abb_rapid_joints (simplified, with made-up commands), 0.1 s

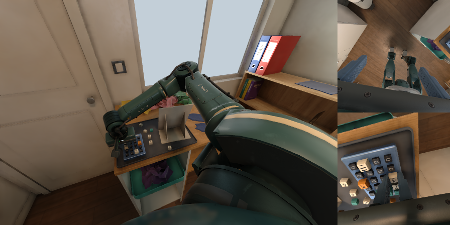R joints 100 37 -119 107 -105 67 -79, 478 -183 47, 24 -12 -97, 46 89 0, 17. L joints 137 42 -109 107 -54 94 -119, 380 171 335, 0 0 -100, 0 -100 0, 110. Torso joints 461. Base. Head -48 36. Camera 87 -64 505, 54 -60 -59, -74 -67 0
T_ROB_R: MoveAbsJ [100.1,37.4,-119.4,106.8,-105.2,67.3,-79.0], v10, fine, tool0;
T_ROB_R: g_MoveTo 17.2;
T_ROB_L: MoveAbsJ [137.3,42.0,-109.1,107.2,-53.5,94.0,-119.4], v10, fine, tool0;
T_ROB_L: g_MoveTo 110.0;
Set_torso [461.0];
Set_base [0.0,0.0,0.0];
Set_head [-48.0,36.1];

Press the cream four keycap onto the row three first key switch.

T_ROB_R: MoveAbsJ [99.7,37.4,-119.6,106.5,-105.4,66.9,-79.1], v30, fine, tool0;
T_ROB_R: g_MoveTo 10.6;
T_ROB_L: MoveAbsJ [137.2,41.9,-109.1,107.0,-53.5,94.1,-119.5], v10, fine, tool0;
